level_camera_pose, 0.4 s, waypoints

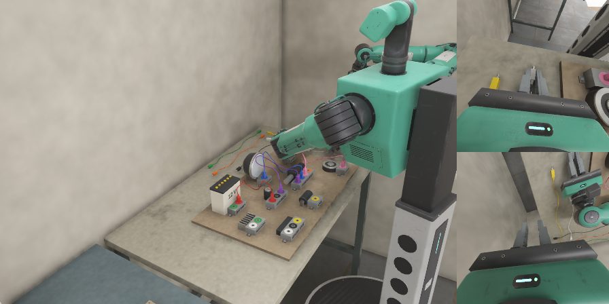R 554 646 1767, -11 99 10, -67 0 -74, 22. L 516 875 1588, 68 57 -46, -56 0 -83, 11. Base. Camera 1740, -3 46 89, 100 6 0
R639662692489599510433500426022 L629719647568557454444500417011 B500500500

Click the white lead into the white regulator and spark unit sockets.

L626711649567559455444500417000
